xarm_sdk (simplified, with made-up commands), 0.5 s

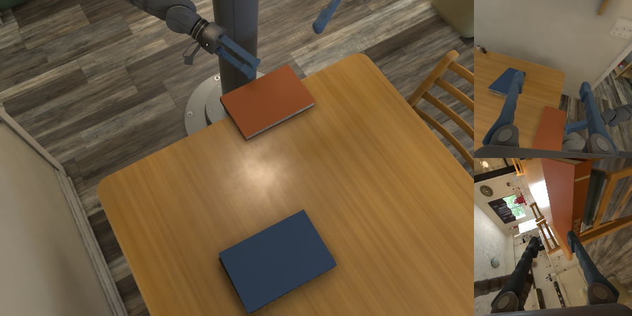R 293 -24 821, 71 65 -27, -29 -8 -95, 62. L 428 26 1182, 39 -83 -39, -90 -43 0, 124. Camera 994 -210 1806, -40 7 -91, 24 97 -3
right.set_servo_cartesian([293.3, -23.7, 820.6, -105.7, 7.4, -49.7])
right.set_gripper_position(428)
left.set_servo_cartesian([428.3, 26.1, 1182.4, 180.0, -66.7, -64.5])
left.set_gripper_position(850)

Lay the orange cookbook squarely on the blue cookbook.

right.set_servo_cartesian([295.0, -22.9, 755.4, -90.0, 0.0, -48.0])
left.set_servo_cartesian([428.3, 26.1, 1182.2, 180.0, -66.7, -64.6])
